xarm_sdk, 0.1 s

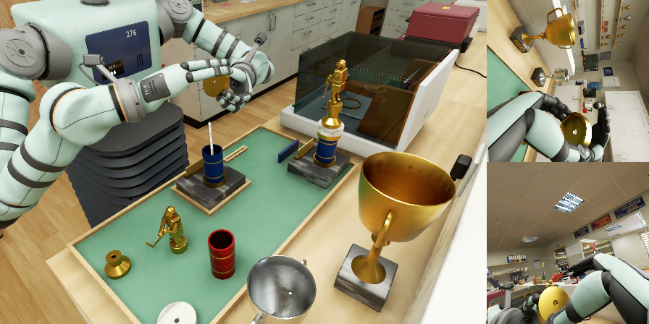R 485 -119 1160, 0 97 -26, 87 13 48, 81, tips 12 -10 104, 18 88 105, 3 89 105. L 489 -83 1138, -14 -87 47, -74 41 54, 48, tips 13 -9 104, 18 -69 105, 3 -70 105. Camera 819 -492 1351, -45 66 -60, 83 56 -1
right.set_servo_cartesian([485.4, -118.5, 1160.2, 117.9, -56.8, 155.9])
right.set_gripper_position(850)
right.move_thumb(12.4, -9.6, 103.5)
right.move_index(17.8, 88.0, 104.6)
right.move_middle(3.0, 88.8, 104.9)
left.set_servo_cartesian([489.4, -83.3, 1137.9, 49.0, -44.2, 22.3])
left.set_gripper_position(505)
left.move_thumb(12.6, -8.9, 104.5)
left.move_index(18.1, -69.0, 105.3)
left.move_middle(3.4, -69.6, 105.4)

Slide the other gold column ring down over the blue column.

right.set_servo_cartesian([485.5, -118.5, 1160.3, 117.9, -56.7, 155.9])
right.move_thumb(12.4, -9.6, 103.7)
right.move_index(17.8, 88.0, 104.7)
right.move_middle(3.0, 89.0, 104.9)
left.set_servo_cartesian([488.8, -87.5, 1142.6, 47.8, -41.9, 23.2])
left.set_gripper_position(344)
left.move_thumb(13.6, -21.9, 103.5)
left.move_index(17.4, -60.0, 104.3)
left.move_middle(3.9, -66.2, 105.1)
